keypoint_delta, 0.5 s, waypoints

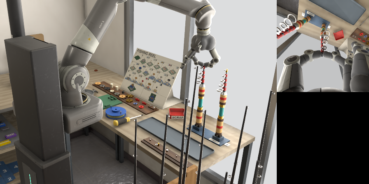R 326 496 1493, 14 97 21, -87 2 49, 3, tips 0 -16 158, 30 98 175, 0 10 160, -30 98 176. Base. Camera 856, 1 39 92, 100 -1 0

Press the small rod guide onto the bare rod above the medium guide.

R500506500496499502504499498t500508495i500501499m500488494r500501499 B500500500
